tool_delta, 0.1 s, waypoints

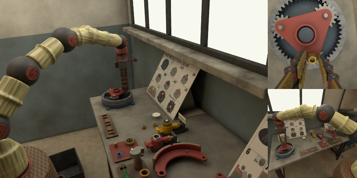R -98 531 1312, 0 100 -1, -10 1 99, 27. Camera 1432, -3 39 92, 100 8 0

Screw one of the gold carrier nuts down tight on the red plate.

R500500499500500490481
